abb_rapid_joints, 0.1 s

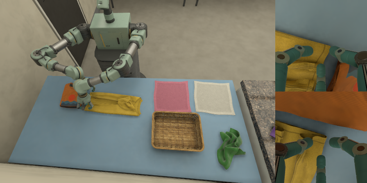R joints 96 42 -102 120 -120 97 63, 424 -182 850, 0 0 -100, -97 26 0, 34, tips 0 -25 146, 22 13 147, -22 12 147. L joints 93 -11 -101 60 -112 81 4, 560 -172 851, 17 -17 -97, 69 -69 24, 35, tips 0 25 147, 22 -12 146, -22 -13 147. Torso joints 285. Base. Camera 968 315 1835, -49 -10 -87, -8 99 -7
T_ROB_R: MoveAbsJ [96.1,42.5,-102.3,120.1,-119.9,96.7,62.9], vmax, fine, tool0;
T_ROB_R: g_MoveTo 34.5;
T_ROB_R: Set_thumb [0.0,-25.3,146.4];
T_ROB_R: Set_index [21.9,12.6,146.9];
T_ROB_R: Set_middle [-21.9,12.5,146.7];
T_ROB_L: MoveAbsJ [92.5,-10.7,-100.8,60.4,-112.0,81.2,3.7], vmax, fine, tool0;
T_ROB_L: g_MoveTo 34.8;
T_ROB_L: Set_thumb [0.0,25.5,146.5];
T_ROB_L: Set_index [21.8,-12.4,146.4];
T_ROB_L: Set_middle [-22.0,-13.0,146.8];
Set_torso [285.2];
Set_base [0.0,0.0,0.0];

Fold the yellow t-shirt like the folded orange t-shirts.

T_ROB_R: MoveAbsJ [94.6,42.2,-102.8,120.2,-121.2,95.7,63.8], vmax, fine, tool0;
T_ROB_R: g_MoveTo 34.2;
T_ROB_R: Set_index [22.0,12.6,146.8];
T_ROB_R: Set_middle [-22.0,12.4,146.7];
T_ROB_L: MoveAbsJ [91.2,-11.5,-101.2,59.0,-112.3,80.3,3.5], vmax, fine, tool0;
T_ROB_L: Set_thumb [0.0,25.4,146.5];
T_ROB_L: Set_index [22.0,-12.4,146.3];
T_ROB_L: Set_middle [-22.2,-13.0,146.7];
Set_base [0.1,-0.1,0.0];
